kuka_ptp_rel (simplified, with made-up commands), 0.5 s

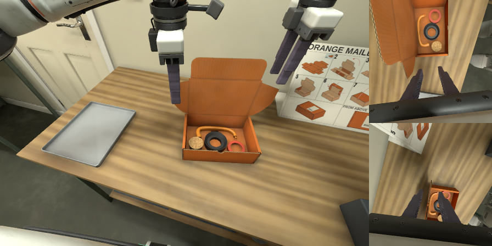R joints 105 23 -86 55 -84 105 -62, 585 -203 1052, 0 0 -100, -100 -10 0, 44. L joints 105 23 -86 86 -78 100 -16, 483 86 1031, 2 -2 -100, -98 -18 -1, 44. Torso joints 328. Base. Head 9 49. Camera 147 12 1294, 65 10 -75, 15 -99 0

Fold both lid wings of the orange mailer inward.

R: PTP_REL {A1 0.02, A2 0.01, A3 0.01, A4 0.08, A5 0.01, A6 0.01, A7 0.07}
L: PTP_REL {A1 0.87, A2 -7.32, A3 -0.58, A4 -21.62, A5 -2.30, A6 3.21, A7 -18.10}
